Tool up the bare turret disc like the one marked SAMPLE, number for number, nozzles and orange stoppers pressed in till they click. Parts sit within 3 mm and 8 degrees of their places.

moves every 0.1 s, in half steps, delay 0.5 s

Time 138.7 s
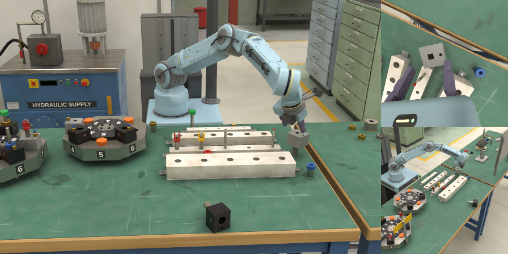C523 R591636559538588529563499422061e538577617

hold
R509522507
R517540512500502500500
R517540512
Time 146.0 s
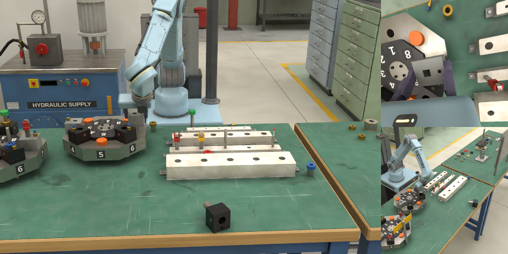C523 R461633584497588548600501505053e484543625

R500508500e509504493
R500508500e505504494
R500504500e500504496
R500502500e500504498
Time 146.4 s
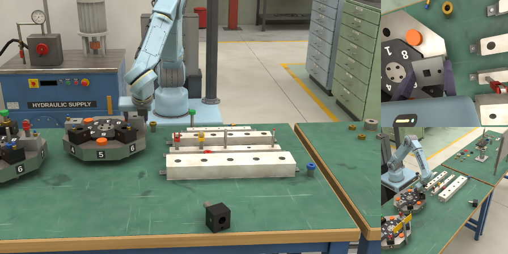C523 R461636584497587548600501505053e484544624

R500504500e502504496
R500508500e503504494
R500496498
hold
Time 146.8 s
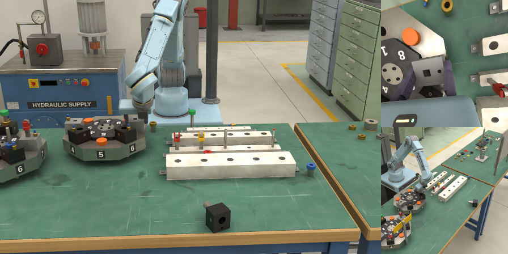C523 R461638584496588548600501505053e485545622

hold
hold
hold
hold
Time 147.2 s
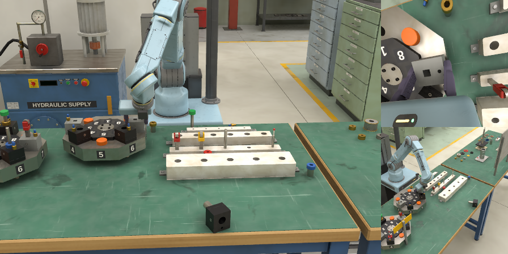C523 R461639584496588548600501505053e485545622

hold
R500498500
R500506502500500500510
R498506502500500500508
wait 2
R500500500
hold
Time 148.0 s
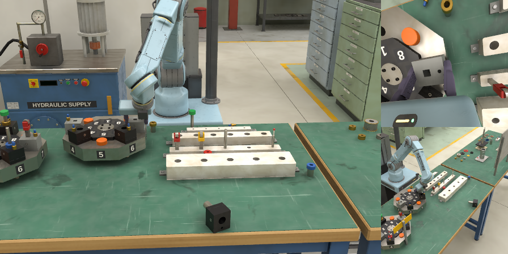C523 R461639584496588548600501505053e485545622

hold
R502500500
R506496501
R506478501
R506458503498498500500
R519444512497488494500
R542442524493474485460
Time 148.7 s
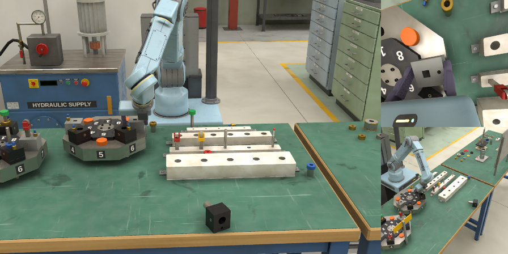C523 R461639584497588548600501505061e485545622

R570468541490456477500
R593498554485440472500
R604520559483432472500
R602530561485432472500
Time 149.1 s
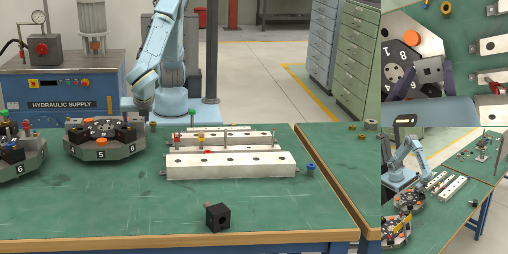C523 R462635585496588548600501505061e485543625

R600536559484434476500
R601538557482432478500
R601538557482432480500
R599538556484432482500
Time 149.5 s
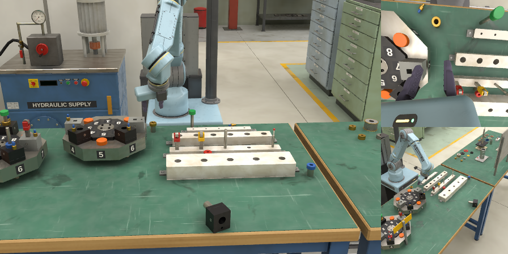C523 R477628593497592539592488537038e487534640

R602540559483430486500
R601538557483432488500
R593536552485436490500
R584532547485442492500
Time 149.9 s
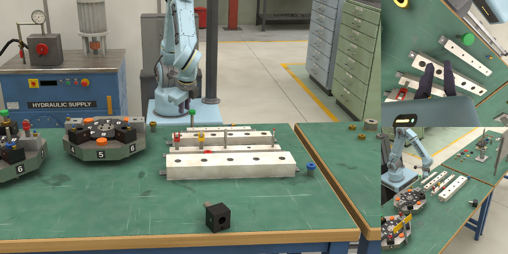C523 R500635606497597526557481580021e490529651

R567526537488454495500
R546518525492468497500
R531512515494478499500
R519506510496486500500
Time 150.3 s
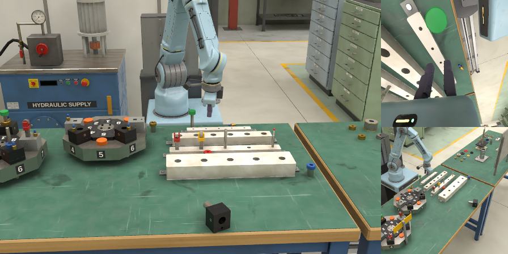C523 R522644619498599512507488599021e495528656

R510504505
hold
R500500500
hold
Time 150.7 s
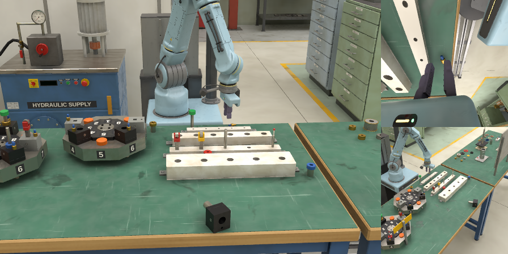C523 R537650628499600502469498595021e504530656

hold
hold
R500524500
R498544498
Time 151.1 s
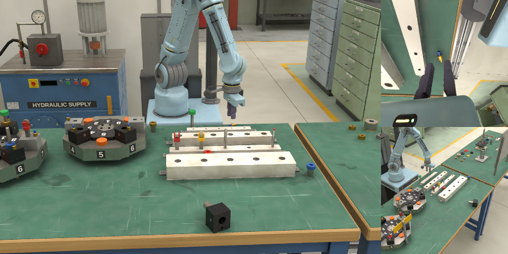C523 R539650629499600501465499594021e505530656

R500542498500498500500
R500528498498498498500
R500516496
R503508492
hold
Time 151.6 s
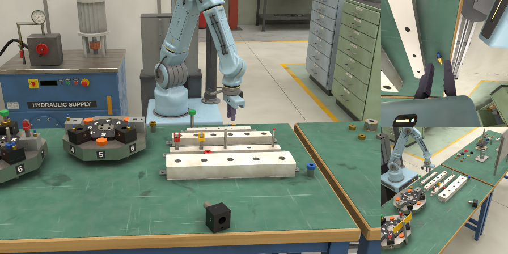C523 R539655629499600501465499594021e508532652

R500502498
R500500500500500500479
R500500500
hold
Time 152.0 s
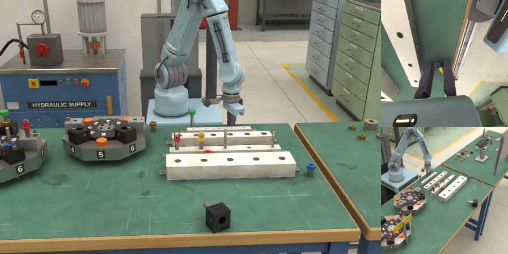C523 R539660628500600500464499593021e511535649

hold
hold
hold
hold
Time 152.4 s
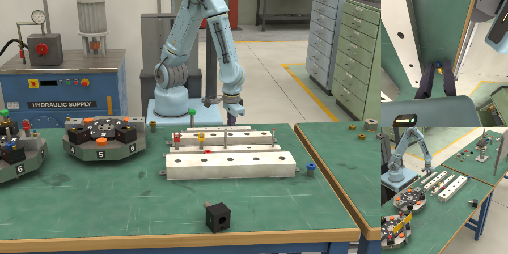C523 R539660627500600501464499593012e511535649

hold
R498482500500500502500
R490464495499502506500
R464456480498504520500
R433456465498508536500
R410460454497510548500e506496517
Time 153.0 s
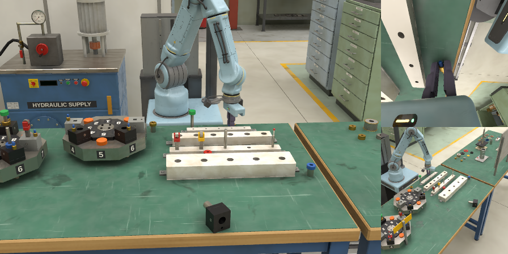C523 R539660627500600501464499593011e511535649

R393460445496510556500e518504504
R389460442494510562500e521512490
R388458440491512563500e526516481
R388456440489510563500
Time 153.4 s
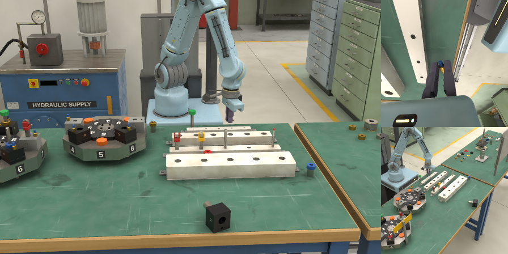C523 R536653625493600500466498594011e508532653

R389456442489508563500
R391456442489508563500
R392454440487506563500
R394454441488504561500
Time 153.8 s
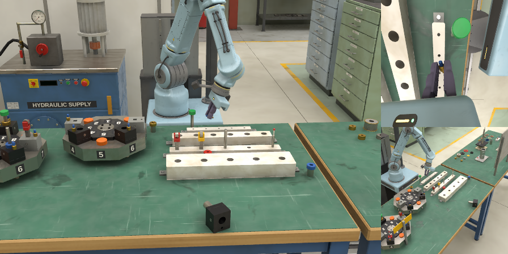C523 R511643613450586499478489597011e511533653

R394452441487504563500
R405456446488502559500
R416464453489500551500
R441490466492500535500
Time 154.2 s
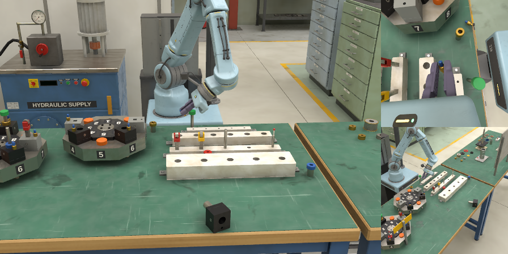C523 R489635601420560498489489599011e516537648

R464512478496500524500
R485522490
R496522498
R500512500
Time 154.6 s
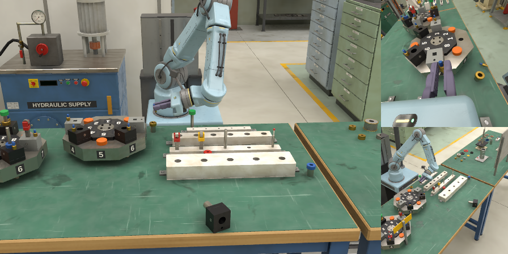C523 R467625589402519498497495600011e524547636

hold
R500500500
hold
hold
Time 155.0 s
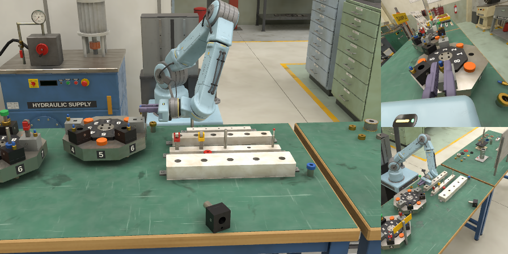C523 R458626584400500498498498600011e528558626

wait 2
R500504500500500502500
R502508498
R502510498
R500510500
R500510500
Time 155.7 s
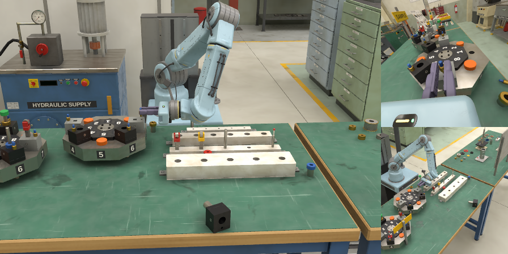C523 R458627584400501497497498600011e528558626

R500510500
R500508500
R500504500500500500500
hold
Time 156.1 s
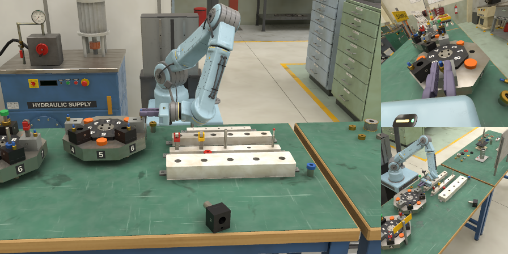C523 R458629583400500497497498600011e529560624

hold
R500506500
R500510500
R500514500
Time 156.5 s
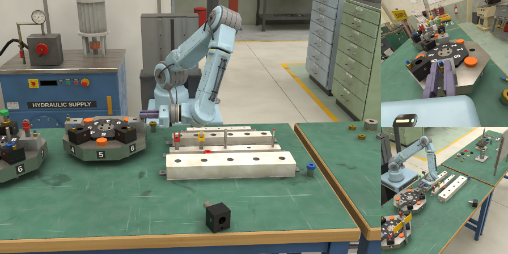C523 R458630583400499497497499600011e530561624

R500514500
R500512500
R500512500
R500516500
R500500498500500500500
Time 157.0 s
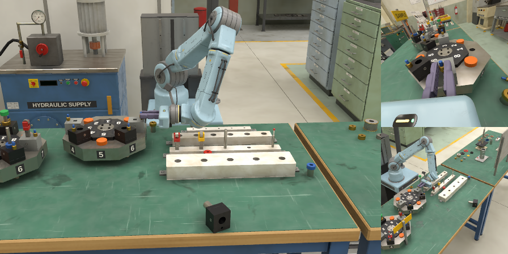C523 R458631584400499497497499600011e530562623

R500496498500500498500
hold
hold
hold
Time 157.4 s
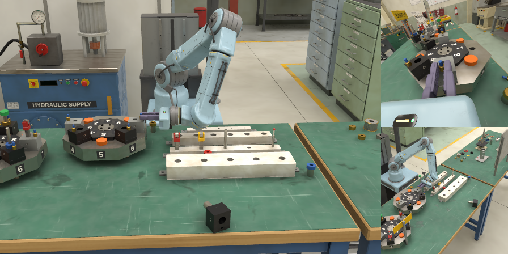C523 R458632584400498498498500600011e530563622

hold
R500496500500500500500
R500494500
hold
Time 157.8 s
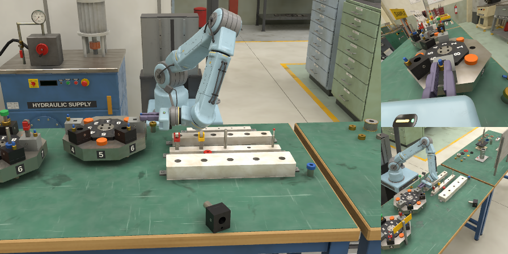C523 R458632583400499498498499600011e530563623

hold
hold
R500502500
R500504500500500502510
R500504500
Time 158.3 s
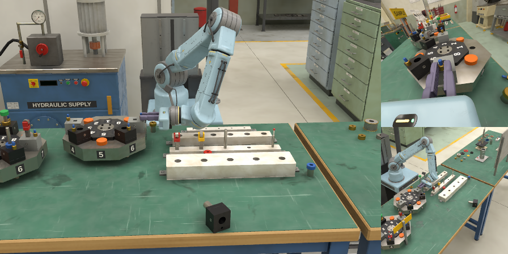C523 R458632583400500498498499600011e530562623

hold
hold
hold
hold
R500500502
